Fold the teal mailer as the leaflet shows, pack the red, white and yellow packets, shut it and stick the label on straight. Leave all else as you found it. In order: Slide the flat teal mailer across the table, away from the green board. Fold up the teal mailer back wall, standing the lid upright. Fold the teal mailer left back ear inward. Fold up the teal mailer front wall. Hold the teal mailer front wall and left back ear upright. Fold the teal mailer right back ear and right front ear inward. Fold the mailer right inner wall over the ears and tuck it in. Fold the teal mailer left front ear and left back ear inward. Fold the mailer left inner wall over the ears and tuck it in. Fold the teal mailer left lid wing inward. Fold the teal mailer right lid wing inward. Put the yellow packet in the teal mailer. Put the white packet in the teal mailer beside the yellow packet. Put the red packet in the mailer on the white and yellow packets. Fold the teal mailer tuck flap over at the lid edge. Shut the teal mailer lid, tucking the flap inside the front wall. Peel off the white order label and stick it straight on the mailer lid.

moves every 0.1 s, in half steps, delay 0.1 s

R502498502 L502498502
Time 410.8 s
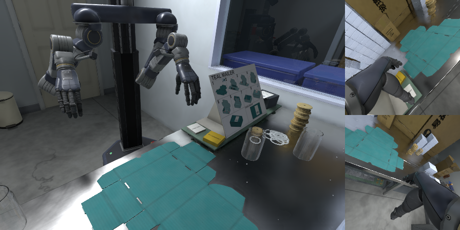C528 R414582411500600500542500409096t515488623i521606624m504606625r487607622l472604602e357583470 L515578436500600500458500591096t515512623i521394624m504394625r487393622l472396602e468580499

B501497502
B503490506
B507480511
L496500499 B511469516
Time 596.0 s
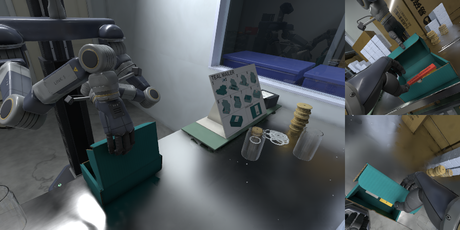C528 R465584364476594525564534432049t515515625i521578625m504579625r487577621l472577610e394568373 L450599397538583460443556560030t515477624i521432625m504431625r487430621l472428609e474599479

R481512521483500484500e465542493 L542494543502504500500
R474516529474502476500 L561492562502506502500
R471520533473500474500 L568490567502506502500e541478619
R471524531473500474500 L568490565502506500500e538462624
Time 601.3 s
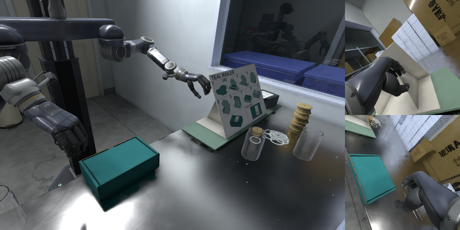C528 R434583353506600497598494482040t515519624i521575625m504575625r487575621l472576610e351587367 L542587470552574456444568547031t515476624i521431625m504430625r487430621l472428609e460548568

R473478441503466507500
R476480446503468507500
R486488469501480504500
hold
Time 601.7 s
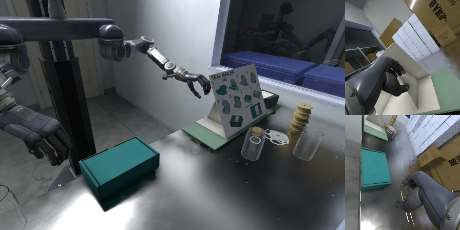C528 R428578340501600500600499508040t515519624i521575625m504575625r487575621l472576610e351577361 L542587470552573456443568547031t515476624i521431625m504430625r487430621l472428609e460548568

R498498502
hold
hold
hold
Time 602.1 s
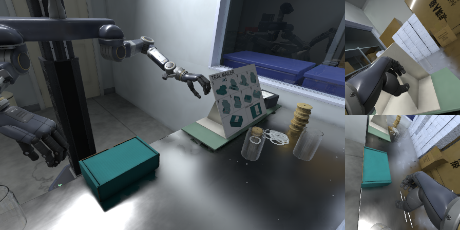C528 R428577339500600500599500511041t515519624i521575625m504575625r487575621l472576610e352576361 L542587470552573456443568547031t515476624i521431625m504430625r487430621l472428609e459548568

R498502500 L498498500
L498498498
hold
R498500500
L498498502
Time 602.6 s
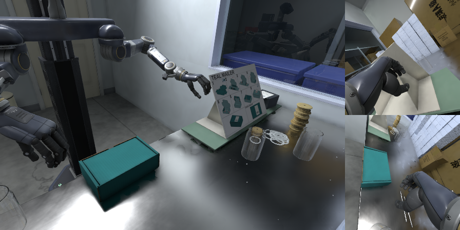C528 R428578338500600500599500511041t515519624i521575625m504575625r487575621l472576610e351576361 L542587470552573456443568547031t515476624i521431625m504430625r487430621l472428609e460548568

hold
B500502500
B500508501
B501517502
B501527502
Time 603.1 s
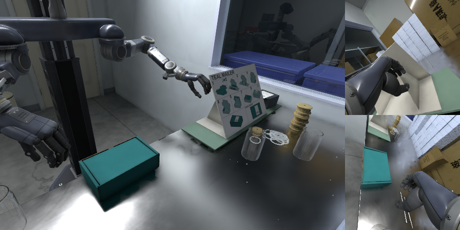C528 R429578340501600500599499511041t515519624i521575625m504575625r487575621l472576610e353576362 L543587471553573457444568547031t515476624i521431625m504430625r487430621l472428609e461548569

B502536503
B502543504
B502549505
B502554505
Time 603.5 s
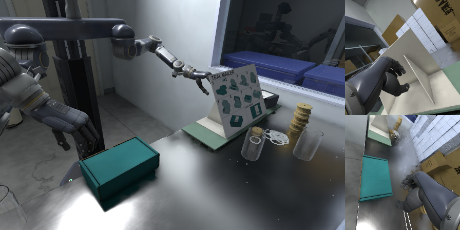C528 R444578352500600500599500512041t515519624i521575625m504575625r487575621l472576610e365576371 L557587484553573457443568546031t515476624i521431625m504430625r487430621l472428609e471548580

B502559505
B502563506
B503565507
B503566507
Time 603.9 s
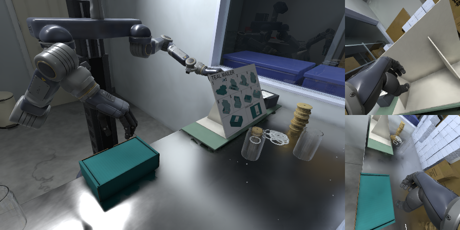C528 R467578371500600500599500514041t515519624i521575625m504575625r487575621l472576610e387576388 L577587505554573458442568545031t515476624i521431625m504430625r487430621l472428609e489548599

B502565506
B502564505
B503561506
B503558506
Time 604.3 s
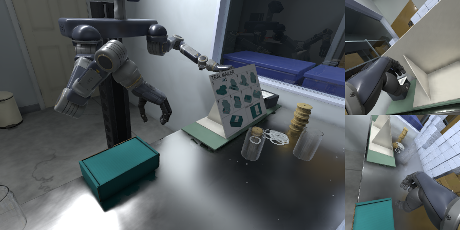C528 R491578392500600500599500515041t515519624i521575625m504575625r487575621l472576610e410576408 L598587528554573459441568544031t515476624i521431625m504430625r487430621l472428609e509548620

B502552505
B501546504
R492500498500500500500 B501539504
B501532503
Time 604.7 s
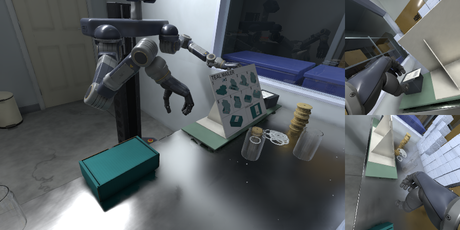C528 R509578409500600500599500517041t515519624i521575625m504575625r487575621l472576610e430576424 L615587547555573460441568543031t515476624i521431625m504430625r487430621l472428609e525548638

R496500497 B501523502
B501514501
hold
hold
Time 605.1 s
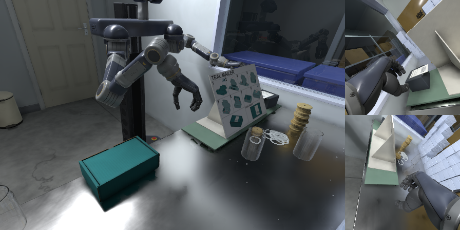C528 R517578415500600500598500518041t515519624i521575625m504575625r487575621l472576610e438576432 L621587554555573460440568543031t515476624i521431625m504430625r487430621l472428609e532547646

hold
hold
hold
R500498502 L499514485492496488500
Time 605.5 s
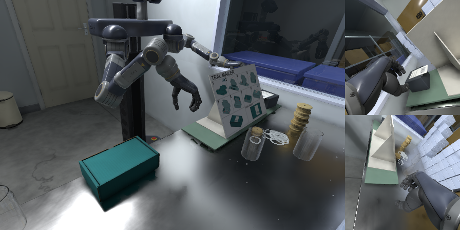C528 R516578414500600500598500517041t515519624i521575625m504575625r487575621l472576610e438576431 L620587553555573460440568543031t515476624i521431625m504430625r487430621l472428609e532548646

L495528466486492477500e493628484
L492532460485492474500e488636471
L494530460485492472500e484628460
L494530460483492472500e487610452
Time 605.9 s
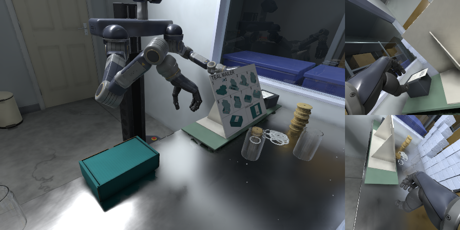C528 R516578414500600500598500518041t515519624i521575625m504575625r487575621l472576610e438576431 L621592547568559457450580533031t515476624i521431625m504430625r487430621l472428609e530569643

L494532460483492474500e504578452
L496534458485492474500e524552452
L498534459485492472500e539540449
L499534457483492472500e536542442
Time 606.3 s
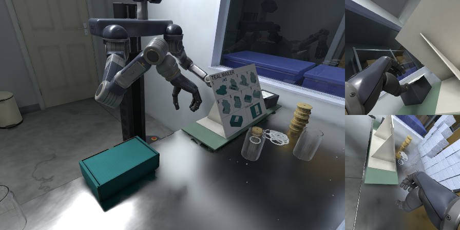C528 R516578414500600500598500517041t515519624i521575625m504575625r487575621l472576610e438576431 L621599537581539456467592519031t515476624i521431625m504430625r487430621l472428609e531588632

L500532459485492474500
L515524464491494484500
L530514473495498493500
L523506486
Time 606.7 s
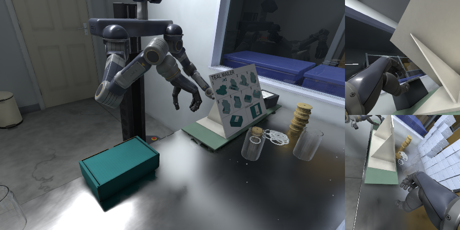C528 R516578414500600500598500517041t515519624i521575625m504575625r487575621l472576610e438576432 L624605529588521457481598509031t515476624i521431625m504430625r487430621l472428609e538596620

hold
hold
hold
L520500490
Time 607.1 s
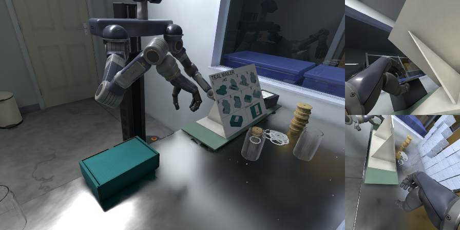C528 R516578414500600500598500517041t515519624i521575625m504575625r487575621l472576610e438576432 L626605527588521457481598509031t515476624i521431625m504430625r487430621l472428609e541597617

L541502480
L541500478
L532498484
L516498493
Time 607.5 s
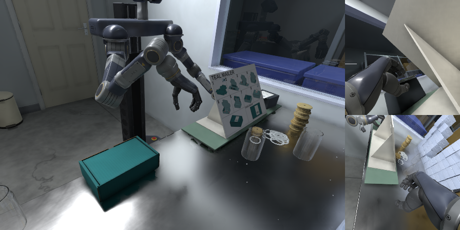C528 R516578414500600500598500517041t515519624i521575625m504575625r487575621l472576610e438576432 L634606523588521457481598509031t515476624i521431625m504430625r487430621l472428609e546596612

hold
hold
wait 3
Lt500496500i500505500m500505500r500505500l500505500
hold
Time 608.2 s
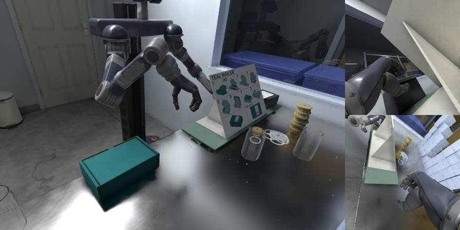C528 R516578414500600500598500517041t515519624i521575625m504575625r487575621l472576610e438576432 L635606523588521457481598509031t515476624i521431625m504430625r487430621l472428609e547596610

Lt500496500i500505500m500505500r500505500l500505500
Lt500496500i500505500m500505500r500505500l500505500
Li500505500m500505500r500505500l500505500
Lt500496500i500505500m500505500r500505500l500505500
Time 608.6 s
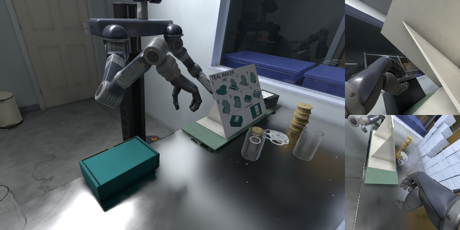C528 R516578414500600500598500517041t515519624i521575625m504575625r487575621l472576610e438576432 L635606523588521457481598509020t515471624i521437626m504436625r487436621l472434609e547596610

Lt500496500i500506500m500505500r500505500l500505500
Lt500496500i500506500m500505500r500505500l500505500
Lt500496500i500506500m500505500r500505500l500505500
Lt500496500i500506500m500505500r500505500l500505500
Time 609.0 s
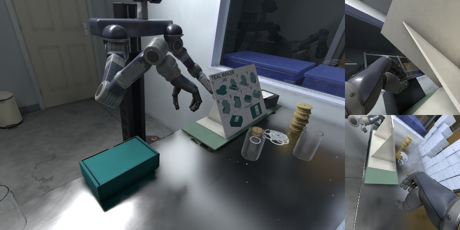C528 R516578414500600500598500517041t515519624i521575625m504575625r487575621l472576610e438576432 L635606523588521457481598509008t515467624i521444626m504443625r487443622l472441609e547596610

Lt500496500i500501499m500505500r500505500l500505500
Lt499496500m499500500l500503500
Lt499496500i500500499m500499499r500501500
Lt500495500
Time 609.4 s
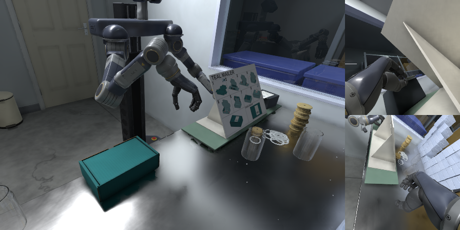C528 R516578414500600500598500517041t515519624i521575625m504575625r487575621l472576610e438576432 L635606523588521457481598509000t515462624i521447625m504447626r487448622l472447609e547596610

Lt500498499m500502499r500502499l500503500
Lt501494497i499504498m500504499r501503499
Lt501489495i499508497m500505498r501504498
Lt501488495m500505498
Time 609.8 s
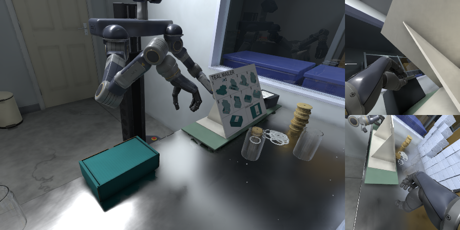C528 R516578414500600500598500517041t515519624i521575625m504575625r487575621l472576610e438576432 L635606523588521457481598509000t515460624i521446625m504446625r487447622l472449609e548596610

hold
Lt501489496
hold
L498498502
hold
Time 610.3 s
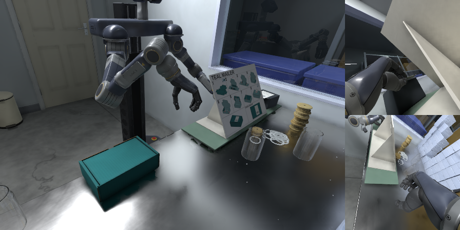C528 R516578414500600500598500517041t515519624i521575625m504575625r487575621l472576610e438576432 L635606523588521457481598509000t515459623i521447625m503447625r487448622l472450609e548596610

hold
hold
Lt501493498i500504499m501503499r500501499
Lt500499500i500501500m500501500r500501500
Lt500501500i500499500m500499500r500499500l500499500
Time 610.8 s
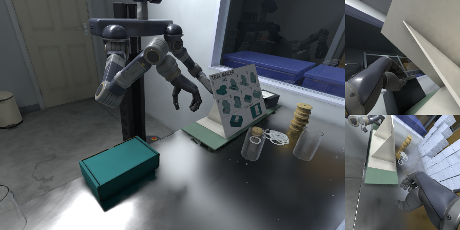C528 R516578414500600500598500517041t515519624i521575625m504575625r487575621l472576610e438576432 L635606523588521457481598509000t515459624i521447625m504447625r487448622l472450609e548595611

Lt500502500i500497500m500497500r500497500l500497500
Lt500504500i500496500m500496500r500496500l500496500
Lt500507500i500493500m500493500r500492500l500491500
Lt501512500i500492500m500492500r500492500l500489500
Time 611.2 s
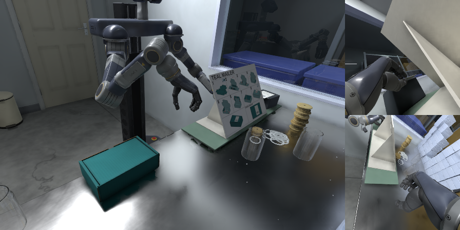C528 R516578414500600500598500517041t515519624i521575625m504575625r487575621l472576610e438576432 L635606523588521457481598509001t514461624i521445625m504444625r487445622l473447609e548596611

Lt501514501r500493500l500493500
Lt501510501i500496500l500493500
Lt500501501
Lt500497500
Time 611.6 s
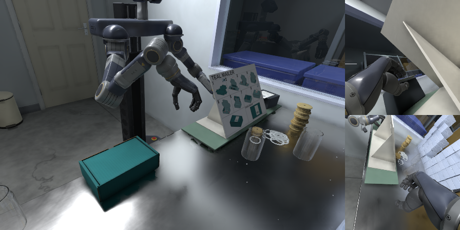C528 R516578414500600500598500517041t515519624i521575625m504575625r487575621l472576610e438576432 L635606523588521457481598509022t515473624i521437625m504436625r487436622l473437609e548596611

hold
hold
hold
L507498504
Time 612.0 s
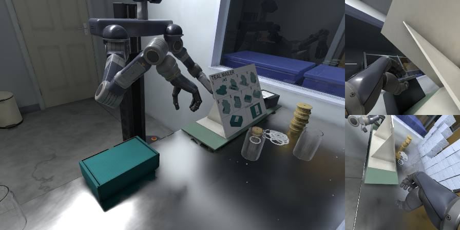C528 R516578414500600500598500517041t515519624i521575625m504575625r487575621l472576610e438576432 L635606523588521457481598509020t515471624i521436625m504436626r487436622l473434609e548596611

L515498505
hold
L502498500
hold
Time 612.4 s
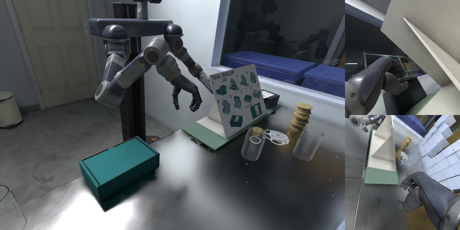C528 R516578414500600500598500517041t515519624i521575625m504575625r487575621l472576610e438576432 L637606524588521457481598509020t515471624i521436625m504436626r487436622l473434609e549595610

hold
Lt500496500i500504500m500505500r500505500l500504500
L498498502r500506500l500505500
Lt500496500i500505500m500506500r500506500l500505500
Lt500496500i500505500m500506500r500506500l500505500
Lt500496500i500505500m500506500r500506500l500505500
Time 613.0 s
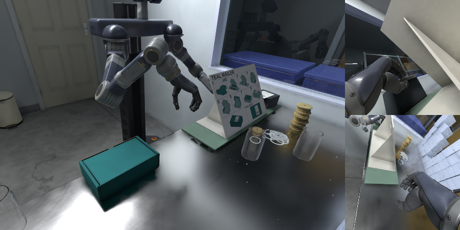C528 R516578414500600500598500517041t515519624i521575625m504575625r487575621l472576610e438576432 L637606524588521457481598509012t515467624i521440625m504441626r487441622l473438609e549595610

Lt500496500i500505500m500506499r500506500l500505500
Lt500496500i500505500l500506500
Lt499496500i500505500m500501500l500504500
Lt499496500
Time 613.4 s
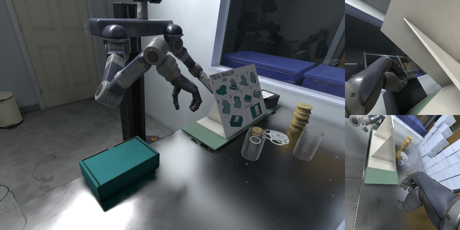C528 R516578414500600500598500517041t515519624i521575625m504575625r487575621l472576610e438576432 L637605524588521457481598509001t516462624i521446626m504447626r487448622l472445610e549595610

Lt500498499i500502499m500502499r501502499l500504500
Lt501493497i500504498m501504498r501503499l500504500
Lt502488495i499507497m501505497
Lt502487495i499508497
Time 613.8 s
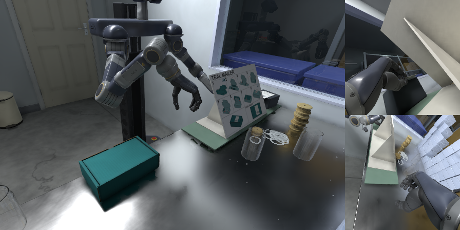C528 R516578414500600500598500517041t515519624i521575625m504575625r487575621l472576610e438576432 L637605524588521457481598509000t515461624i521448626m504447626r487448622l472450610e549595610

L498498500m500505498r500503498
L498490500
L498478502
L501466504r500501500
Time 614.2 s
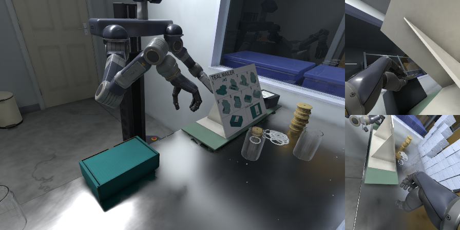C528 R516578414500600500598500517041t515519624i521575625m504575625r487575621l472576610e438576432 L638605524588521457481598509000t515459624i521448625m504448625r487449621l473451609e549595610

L505456507
L508448512
L511442515
L510438522
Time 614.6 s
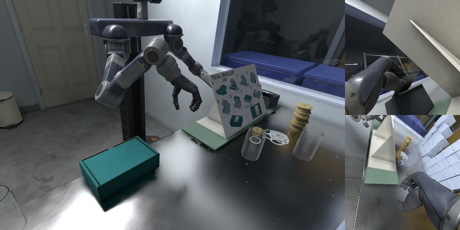C528 R516578414500600500598500517041t515519624i521575625m504575625r487575621l472576610e438576432 L639596525588521457481598509000t516459623i521448625m504449625r487450622l473451609e549592613

L503436535
L484444550
L465454562
L446468566
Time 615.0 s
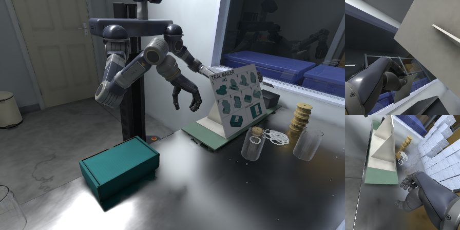C528 R516578414500600500598500517041t515519624i521575625m504575625r487575621l472576610e438576432 L639583532588521457481598509000t516459623i521448625m504449625r487450622l473451609e546588621

L432482564500502500500
L416492540499510504500e445462560
L405498517498518510500e465432560
L401500504498520512500e487410552
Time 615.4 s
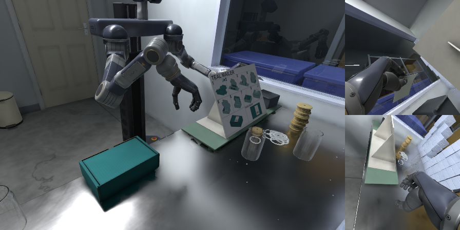C528 R516578414500600500598500517041t515519624i521575625m504575625r487575621l472576610e438576432 L624578545586522455480598510000t516459623i521448625m504449625r487450622l473451609e532583635

L405500495498522512500e506400540
L414502472497524514500e516426520
L421502449497526516500
L423500437497528516500
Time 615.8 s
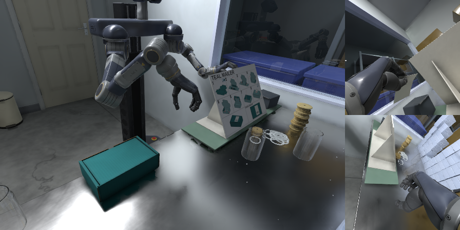C528 R516578414500600500598500517041t515519624i521575625m504575625r487575621l472576610e438576432 L603579542575529441472595512000t516459623i521448625m504449625r487450622l473451609e531564644

L423500437497530514500
L423500439497530514500
L425502440497528516500
L425502438497528516500
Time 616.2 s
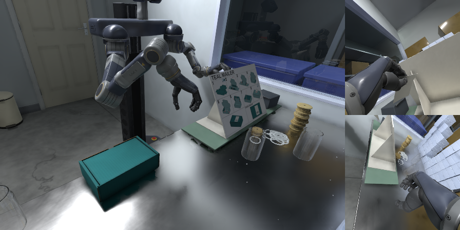C528 R516578414500600500598500517041t515519624i521575625m504575625r487575621l472576610e438576432 L586580527557535426465592516000t516459623i521448625m504449625r487450622l473451609e535563642

L425502438497528516500
L425500438497528516500
L427500436497528516500
L430502433497528514500
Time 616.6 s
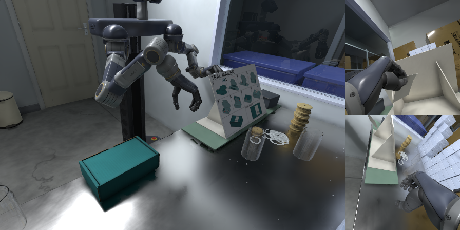C528 R516578414500600500598500517041t515519624i521575625m504575625r487575621l472576610e438576432 L569580512535539415457588522000t516459623i521448625m504449625r487450622l473451609e542567637

L433500429497528514500
L435502427497528516500
L435502427497528516500t501489496i499509496
L435502427497526514500e544534423
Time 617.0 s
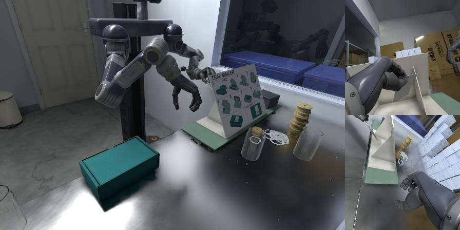C528 R516578414500600500598500517041t515519624i521575625m504575625r487575621l472576610e438576432 L553581496512539409453583530000t516459623i521448625m504449625r487450622l473451609e552575626

L435502427497526514500
L435502427497528516500
L435502427497528516500
L435502427497526514500e519530410
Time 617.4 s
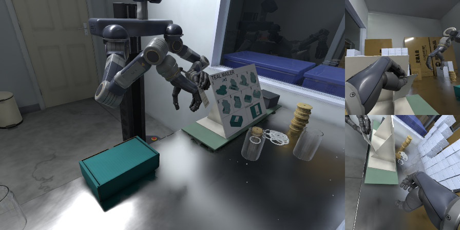C528 R516578414500600500598500517041t515519624i521575625m504575625r487575621l472576610e438576432 L538582479488537408451578538000t516459623i521448625m504449625r487450622l473451609e560583608

L438502432497524514500e513524415
L463500460498516510500e504516450
L490498490
hold
